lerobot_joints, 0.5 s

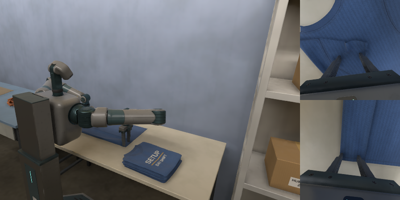R joints 91 52 -109 133 -105 76 -12, 446 -240 817, 4 0 -100, 100 9 4, 57. L joints 96 52 -114 126 -100 71 -34, 487 253 818, 4 -2 -100, 94 -34 4, 74. Torso joints 652. Base. Camera -666 -1124 1664, 81 49 -32, 53 -84 5
{"right_j1.pos": 90.8, "right_j2.pos": 52.4, "right_j3.pos": -108.5, "right_j4.pos": 133.3, "right_j5.pos": -104.8, "right_j6.pos": 76.1, "right_j7.pos": -12.0, "right_grip.pos": 44, "left_j1.pos": 96.3, "left_j2.pos": 51.6, "left_j3.pos": -114.2, "left_j4.pos": 125.7, "left_j5.pos": -100.3, "left_j6.pos": 70.6, "left_j7.pos": -34.4, "left_grip.pos": 58, "t1.pos": 652.0, "forward.pos": 0.0, "left.pos": 0.0, "turn_left.pos": 0.0}

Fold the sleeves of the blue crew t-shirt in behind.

{"right_j1.pos": 90.9, "right_j2.pos": 51.7, "right_j3.pos": -108.1, "right_j4.pos": 131.2, "right_j5.pos": -103.6, "right_j6.pos": 76.0, "right_j7.pos": -13.7, "right_grip.pos": 55, "left_j1.pos": 96.0, "left_j2.pos": 50.1, "left_j3.pos": -113.6, "left_j4.pos": 123.2, "left_j5.pos": -99.5, "left_j6.pos": 70.4, "left_j7.pos": -35.4, "left_grip.pos": 74, "t1.pos": 651.8, "forward.pos": 0.3, "left.pos": 0.0, "turn_left.pos": 0.0}
